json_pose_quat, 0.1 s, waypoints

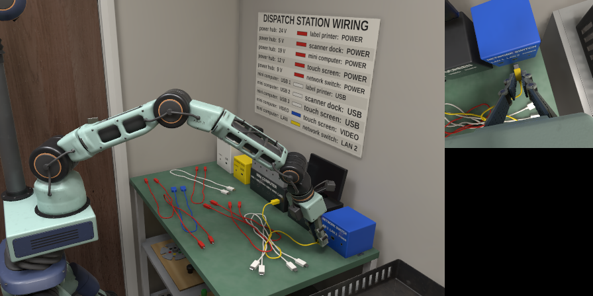R 695 -350 57, 44 0 -90, -1 -100 0, 15. Base. Camera -63 -1112 730, 45 82 -35, 88 -48 1
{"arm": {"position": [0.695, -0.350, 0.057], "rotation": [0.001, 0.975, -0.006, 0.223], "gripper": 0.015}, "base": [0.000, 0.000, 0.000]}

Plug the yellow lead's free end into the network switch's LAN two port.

{"arm": {"position": [0.696, -0.350, 0.057], "rotation": [0.001, 0.975, -0.003, 0.224], "gripper": 0.001}}
